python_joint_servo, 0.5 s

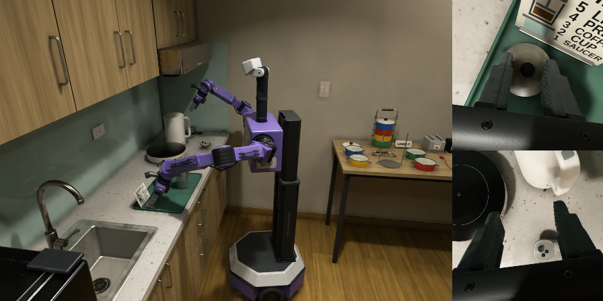R joints 163 92 54 112 36 121 -4, 461 -495 1133, 53 -22 -82, -38 -92 0, 55. L joints 111 44 50 91 62 52 45, 655 266 856, 53 2 -84, 4 -100 0, 34. Torso joints 685. Base. Camera 325 1631 1705, -4 -92 -39, -100 5 -2
right.servo_j([2.838, 1.604, 0.942, 1.950, 0.635, 2.116, -0.069])
right.gripper.move(0.055)
left.servo_j([1.937, 0.774, 0.879, 1.596, 1.084, 0.899, 0.782])
left.gripper.move(0.034)
torso.move(0.685)
base.move(0.000, 0.000, 0.000)

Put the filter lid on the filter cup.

left.servo_j([1.937, 0.775, 0.879, 1.596, 1.084, 0.899, 0.781])
left.gripper.move(0.030)
